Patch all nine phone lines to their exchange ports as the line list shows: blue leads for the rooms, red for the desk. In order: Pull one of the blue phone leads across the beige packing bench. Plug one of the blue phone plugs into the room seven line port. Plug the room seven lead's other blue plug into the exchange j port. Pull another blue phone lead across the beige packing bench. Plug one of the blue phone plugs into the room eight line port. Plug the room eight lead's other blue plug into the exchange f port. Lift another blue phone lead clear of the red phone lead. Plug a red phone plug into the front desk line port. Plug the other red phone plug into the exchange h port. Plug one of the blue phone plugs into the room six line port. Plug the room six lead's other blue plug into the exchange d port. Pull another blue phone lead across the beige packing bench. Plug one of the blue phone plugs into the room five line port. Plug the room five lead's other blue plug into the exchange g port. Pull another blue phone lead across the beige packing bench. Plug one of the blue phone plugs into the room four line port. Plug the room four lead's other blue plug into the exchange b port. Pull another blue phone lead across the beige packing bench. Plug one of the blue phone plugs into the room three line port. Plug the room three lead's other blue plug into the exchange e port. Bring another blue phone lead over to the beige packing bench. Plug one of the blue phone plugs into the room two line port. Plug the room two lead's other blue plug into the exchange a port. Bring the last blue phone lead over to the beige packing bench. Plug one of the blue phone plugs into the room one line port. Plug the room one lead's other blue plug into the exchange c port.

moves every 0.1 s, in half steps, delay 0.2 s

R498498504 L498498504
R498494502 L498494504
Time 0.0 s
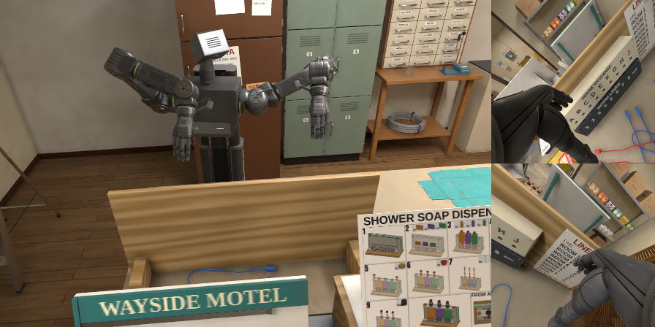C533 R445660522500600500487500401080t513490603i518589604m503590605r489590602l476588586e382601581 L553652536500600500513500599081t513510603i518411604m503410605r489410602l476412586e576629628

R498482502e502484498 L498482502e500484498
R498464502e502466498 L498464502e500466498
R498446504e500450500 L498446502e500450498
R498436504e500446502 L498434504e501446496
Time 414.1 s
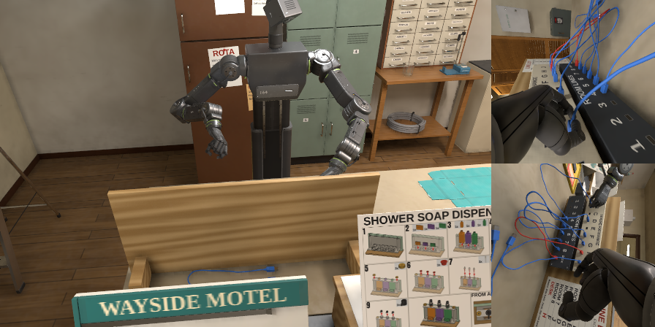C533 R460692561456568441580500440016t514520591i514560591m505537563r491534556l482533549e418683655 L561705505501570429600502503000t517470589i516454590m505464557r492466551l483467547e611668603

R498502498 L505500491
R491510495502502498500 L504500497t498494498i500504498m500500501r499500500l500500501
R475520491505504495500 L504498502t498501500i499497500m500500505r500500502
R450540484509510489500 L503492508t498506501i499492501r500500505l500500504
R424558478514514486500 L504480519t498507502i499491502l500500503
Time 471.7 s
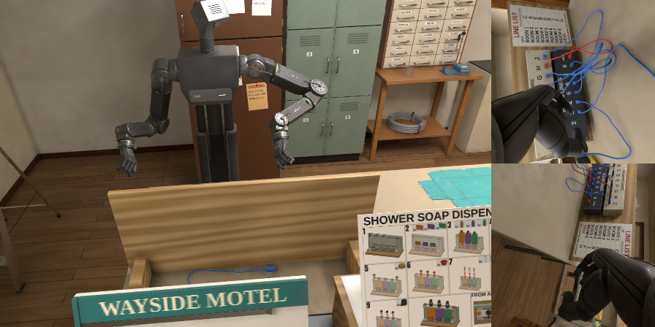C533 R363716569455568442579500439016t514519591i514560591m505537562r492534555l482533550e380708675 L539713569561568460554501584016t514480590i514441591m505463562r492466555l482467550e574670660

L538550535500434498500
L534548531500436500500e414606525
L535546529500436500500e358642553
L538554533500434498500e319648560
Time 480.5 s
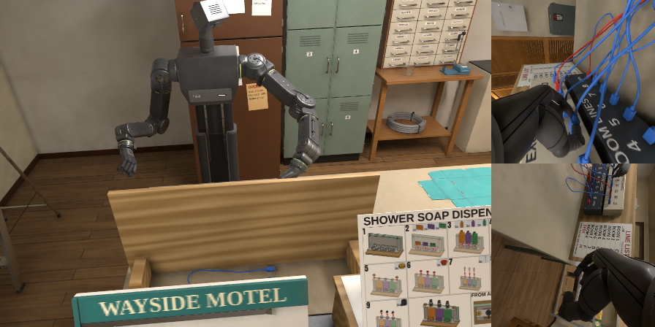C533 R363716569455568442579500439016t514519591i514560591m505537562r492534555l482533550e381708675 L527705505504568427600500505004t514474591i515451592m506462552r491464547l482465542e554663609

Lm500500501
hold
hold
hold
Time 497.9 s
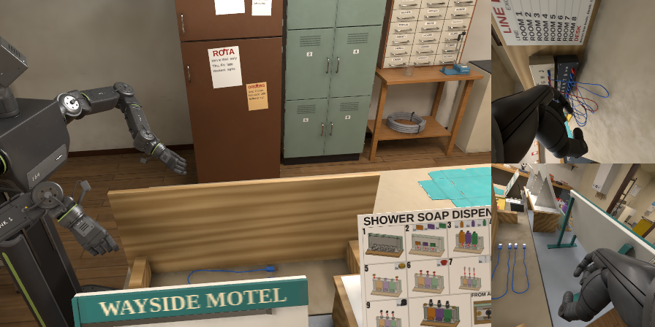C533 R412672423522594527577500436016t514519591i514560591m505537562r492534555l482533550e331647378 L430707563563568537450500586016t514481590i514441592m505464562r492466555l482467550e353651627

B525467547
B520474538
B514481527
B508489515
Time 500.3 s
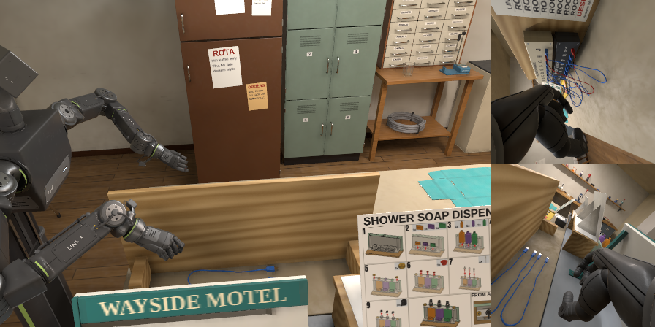C533 R441689428517598511598484489016t514519591i514560591m505537562r492534555l482533550e363650366 L429707567555568549434500575016t514481590i514441592m505464562r492466555l482467550e342651615

R502586514462446485500
R504586515462448485500
R504586515464448485500
R502588512463448487500
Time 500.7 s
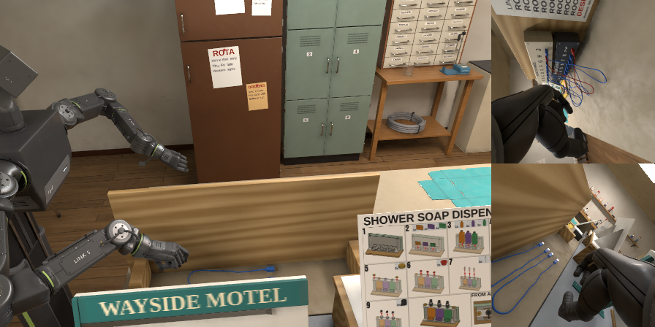C533 R442704430525597494594477525016t514519591i514560591m505537562r492534555l482533550e363655368 L429707567555568549434500575016t514481590i514441592m505464562r492466555l482467550e342651615

R502588512461448487500
R502588512462448485500
R502586512462446485500
R502586512462446485500
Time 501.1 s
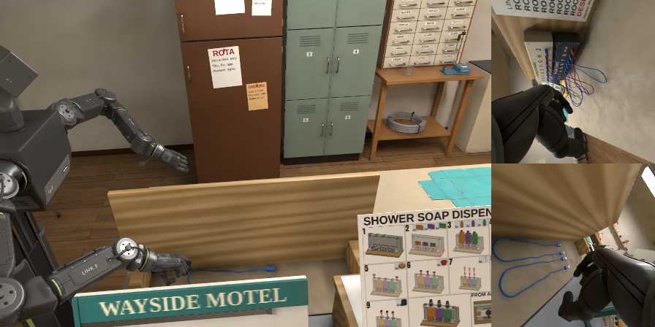C533 R444720432537591482579479557016t514519591i514560591m505537562r492534555l482533550e364661370 L429707567555568549434500575016t514481590i514441592m505464562r492466555l482467550e342651615

R503586510461448487500
R500584512463450487500
R501578510467454488500
R499562506473462491500
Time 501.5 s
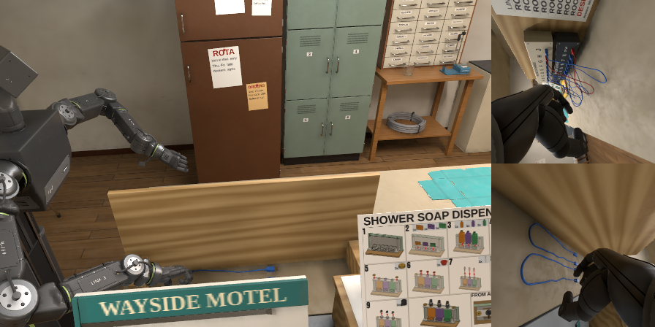C533 R445735434551583476555490583016t514519591i514560591m505537562r492534555l482533550e367666374 L429707567555568549434500575016t514481590i514441592m505464562r492466555l482467550e342651615

R499542504481474494500
R500522502490486497500
hold
hold
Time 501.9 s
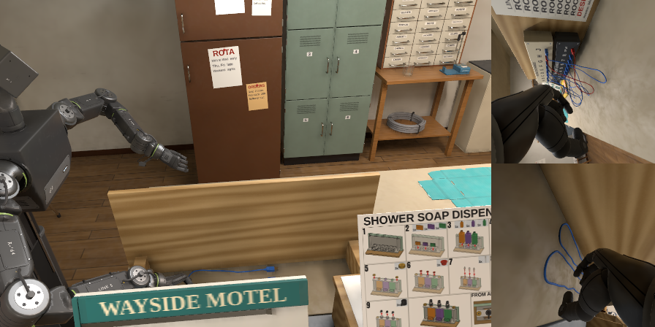C533 R446743435559577475539500592016t514519591i514560591m505537562r492534555l482533550e369669377 L429707567555568549434500575016t514481590i514441592m505464562r492466555l482467550e342651615

hold
R498506500500496500500t500503500i500497500
R498514500500492500500t500505500i500495500
R496528498500488500500
R496538498500486500500i500496500
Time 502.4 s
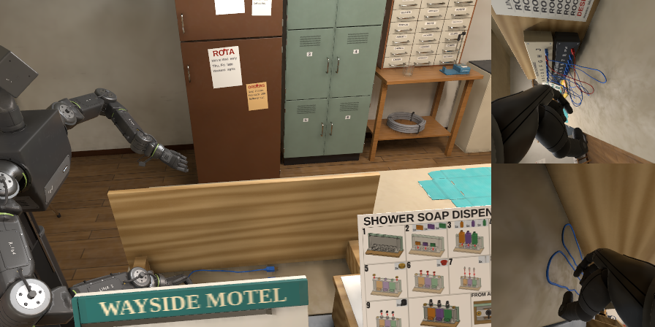C533 R446744435560577476537500593014t514520591i514558591m505537562r492534555l482533550e369670377 L429707567555568549434500575016t514481590i514441592m505464562r492466555l482467550e342651615

R498542498
R498538500500494500500t500501500i500498500
R498528500t500499499i500498499
R498516500t500505497i501493497m500500499r500500499l500500499
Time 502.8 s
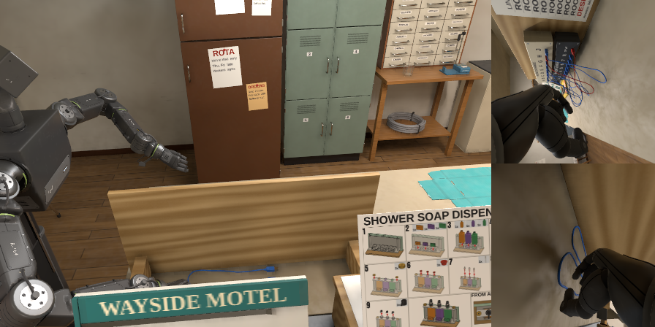C533 R446751435561577480531500595008t514524591i515554592m505537562r492534555l482533550e369673380 L429707567555568549434500575016t514481590i514441592m505464562r492466555l482467550e342651615

Rt500501500i500499500m500500501r499500500l500500501
Rt501505499i501496499m500500499r500500499l500500499
Rt500499501i499504502m500500501r500500501l500500501
hold
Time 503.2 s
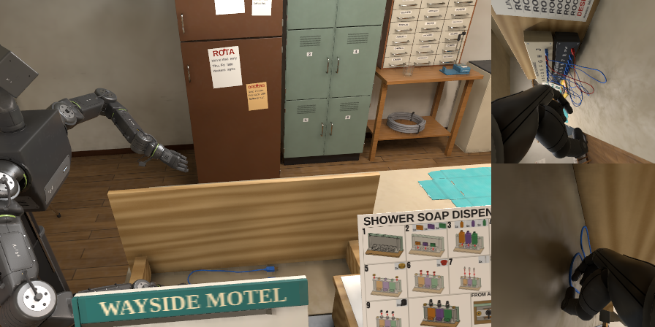C533 R445754435561577481530500595003t514527590i515550590m505537562r491534555l482533550e369675380 L429707567555568549434500575016t514481590i514441592m505464562r492466555l482467550e342651615

Rt500497501i499505502
R498502500
Rt501498501i499504502
Rt501502501i500499501
Rt500504501i500496501
hold
Rt501504500i501495500
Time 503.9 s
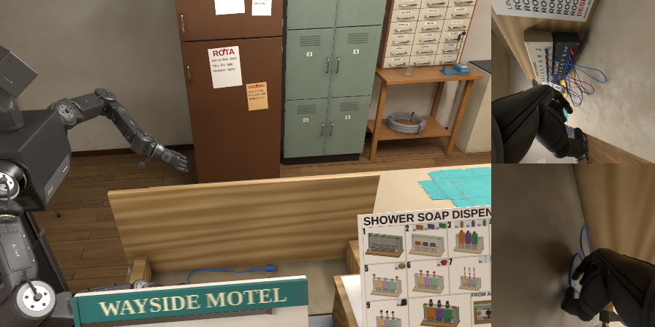C533 R445753435561577481530500595005t514526590i515552591m505537563r492534556l482533550e369675380 L429707567555568549434500575016t514481590i514441592m505464562r492466555l482467550e343651615

Rt501503500i501495500
R499502496t501503500i501495500
Rt500503500i500495500
Rt500503500i500495500
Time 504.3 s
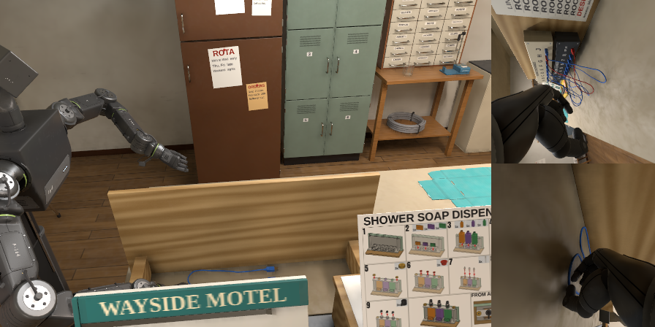C533 R445753436561577481530500595000t514531591i516548592m505537563r492534556l482533550e369675380 L429707567555568549434500575016t514481590i514441592m505464562r492466555l482467550e343652615

Rt500504500i500495500
Rt500504500
Rt501504500i501495499
Rt500501499i500499499
Rt502509494i502491494m500500499r500500498l501500499
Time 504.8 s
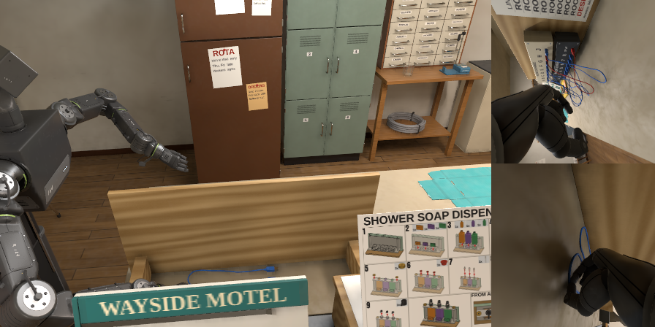C533 R445753435561577481530500595000t514534592i516544593m505537562r492534556l482533550e369675380 L429707567555568549434500575016t514481590i514441592m505464562r492466555l482467550e343651615

Rt503517488i504484488m500500497l501500498
R498502498t504522483i505479483r500500497
Rm500500497l500500498
Rm500500497r500500498l500500498
Rr500500498
Rm500500497r500500498l501500498
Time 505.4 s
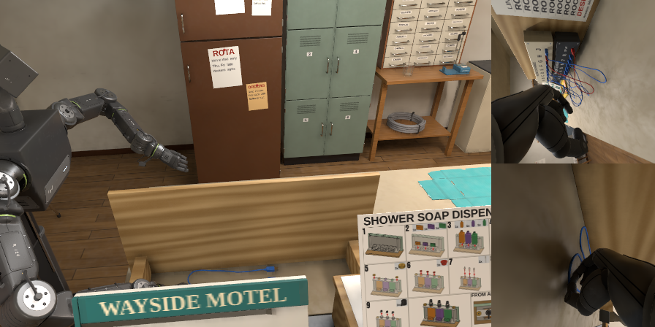C533 R445753435561577481530500595000t514535591i516544592m506537558r492534552l482533547e369675380 L429707567555568549434500575016t514481590i514441592m505464562r492466555l482467550e343651615

Rr500500498
R498498500m500500497r500500498l500500498
R498492498r500500498l500500498
R498480498m500500498r500500498
R498456498t504520484i505481484m500501498r500501498l500501498
R498432498504502501500t503516489i503485489
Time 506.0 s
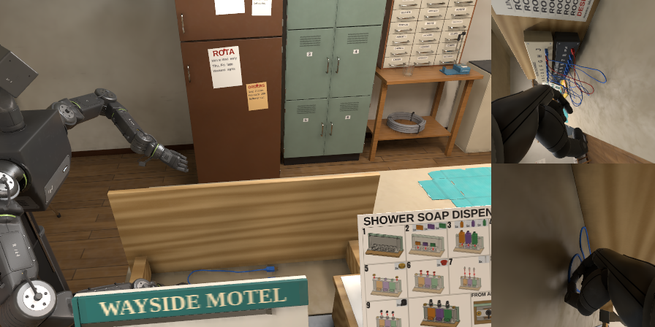C533 R445753435561577481530500595000t514535591i516544592m506537554r492533549l482533545e369674380 L429707567555568549434500575016t514481590i514441592m505464562r492466555l482467550e343651615

R500406500512508502500t502512493i502489493m500501498r500501498
R500388498520516503500t502513492i502488492l500501499
R500376500528522504500t503515490i503486490r499501499
R500368500531524506500t503517488i503484488
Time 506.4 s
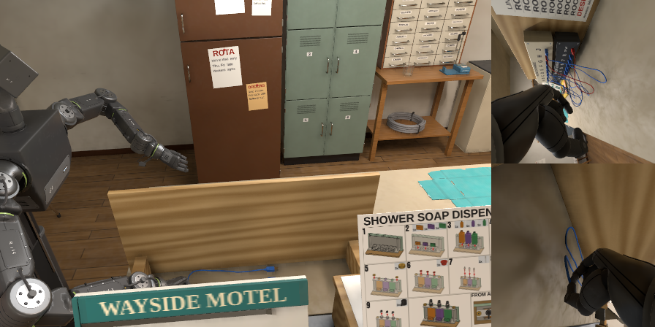C533 R445741435560578482533497594000t514534592i516544592m506538552r492534547l482534543e369665374 L429707567555568549434500575016t514481590i514441592m505464562r492466555l482467550e342651615

R500366500535526507500t504519486i504482486m500500501r499502500
R502364498535526507500t504521484i505481484
R502366498535526507500t504523482i505480482r500501500
R502366498535528507500t505523482
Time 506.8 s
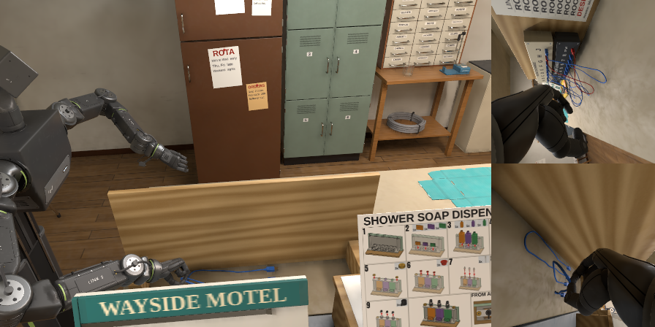C533 R446718435555583489547481586000t514534592i516543592m506538552r491536547l482535542e364655368 L429707567555568549434500575016t514481590i514441592m505464562r492466555l482467550e342651615

R500368500535528507500
R502370500534526504500
R502372502534526504500e487460488
R502374500533526506500
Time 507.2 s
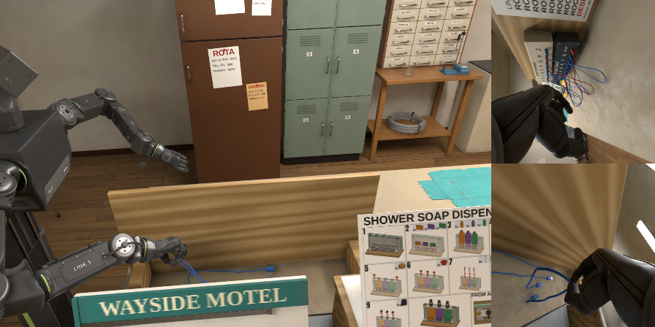C533 R446695435550586498561466572000t514535592i516543592m506538553r491536547l482535542e360647365 L429707567555568549434500575016t514481590i514441592m505464562r492466555l482467550e342651615

R502374500533526506500
R502378502533526506500
R502382502534524504500t504519486i504483486
R502390502532524504500t503515490i503487490m500500499r500501499
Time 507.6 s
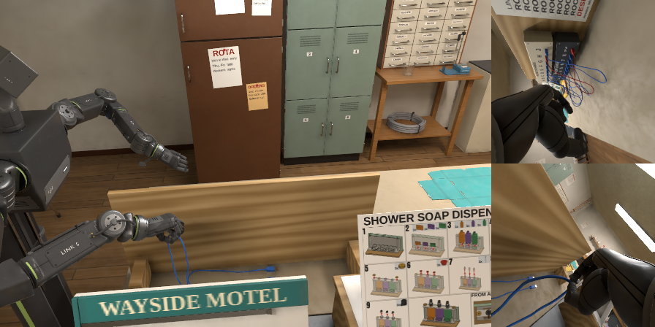C533 R446673436548588508572456553000t514535592i516543592m506538553r491536547l482535542e359641364 L429707567555568549434500575016t514481590i514441592m505464562r492466555l482467550e342652615

R500412500524518503500t502512492i502489492
R500438500516514502500
R498466500
R498484500504504501500m500500501
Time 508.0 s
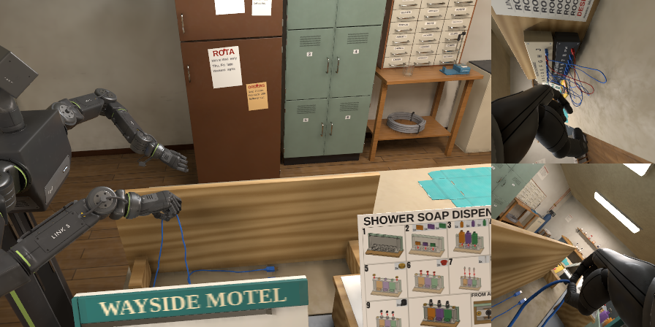C533 R447656436547587516580451535000t514534592i516544592m506538552r491537546l482535542e360639364 L429707567555568549434500575016t514481590i514441592m505464562r492466555l482467550e342652615

R498494500502500500500r500499500
hold
hold
hold
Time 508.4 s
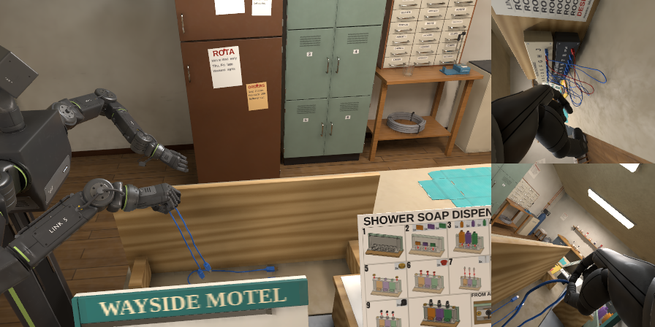C533 R447653437546587518581450532000t514534592i516544592m506538553r492536546l482535542e360638364 L429707567555568549434500575016t514481590i514441592m505464562r492466555l482467550e342652615

hold
hold
hold
hold
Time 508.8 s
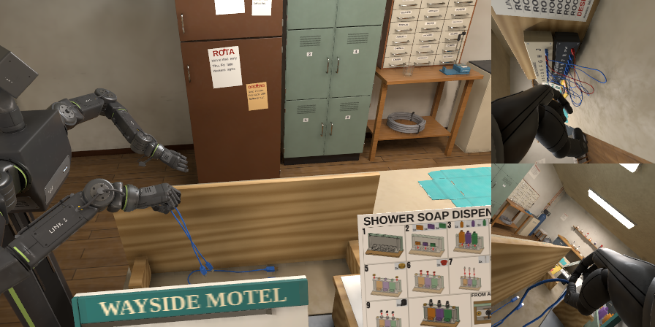C533 R447653436546587518581450532000t514534592i516544592m506538553r492536546l482535542e360638364 L429707567555568549434500575016t514481590i514441592m505464562r492466555l482467550e342652615

hold
hold
hold
hold
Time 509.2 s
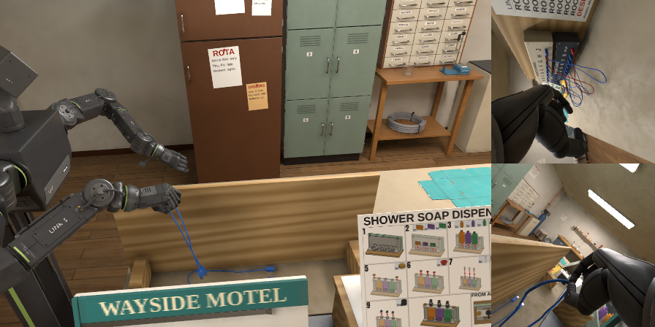C533 R447653436546587518581450532000t514534592i516544592m506538553r492536546l482535542e360638364 L429707567555568549434500575016t514481590i514441592m505464562r492466555l482467550e342652615

hold
hold
hold
hold
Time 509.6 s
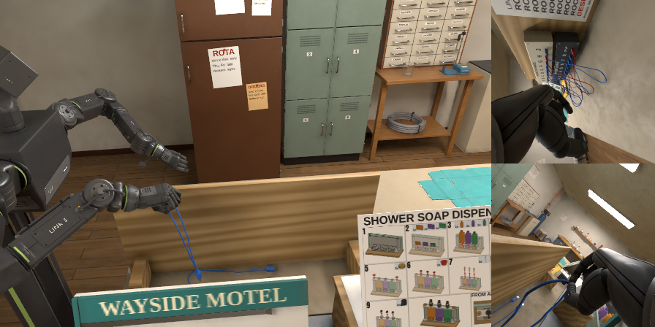C533 R447653436546587518581450532000t514534592i516544592m506538553r492536546l482535542e360638364 L429707567555568549434500575016t514481590i514441592m505464562r492466555l482467550e342652615

hold
hold
hold
hold
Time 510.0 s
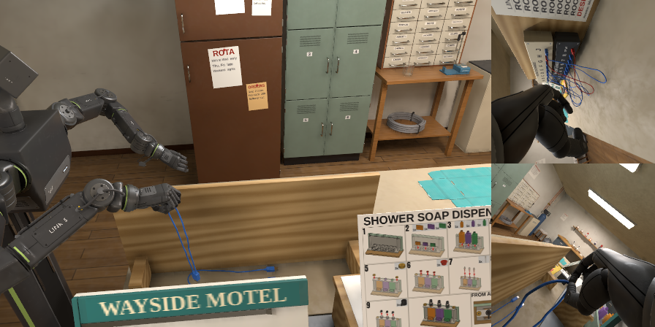C533 R447653436546587518581450532000t514534592i516544592m506538553r492536546l482535542e360638364 L429707567555568549434500575016t514481590i514441592m505464562r492466555l482467550e342652615

hold
hold
hold
hold
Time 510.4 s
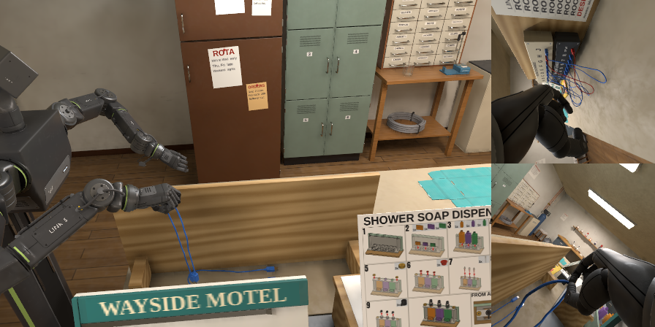C533 R447653436546587518581450532000t514534592i516544592m506538553r492536546l482535542e360638364 L429707567555568549434500575016t514481590i514441592m505464562r492466555l482467550e342652615

hold
hold
hold
hold
